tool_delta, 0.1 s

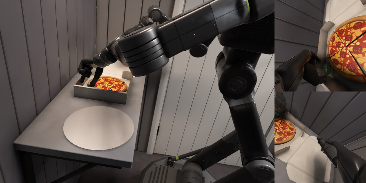R -1 326 1078, 0 100 0, -100 0 9, 0, tips 65 96 80, 23 80 105, 5 84 111, -13 78 106, -32 69 91. L -169 400 772, -37 88 -28, 63 2 -78, 32, tips 15 -14 124, 14 -78 125, 6 -43 70, -9 -41 63, -21 -40 57. Base. Camera 1248, 6 47 88, 99 -12 0

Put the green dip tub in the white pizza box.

R500500500t499500499i500500501r500500500l500501501 L493487472499508491484t500488500i501512500m500500504r500501503l500501502 B500500500
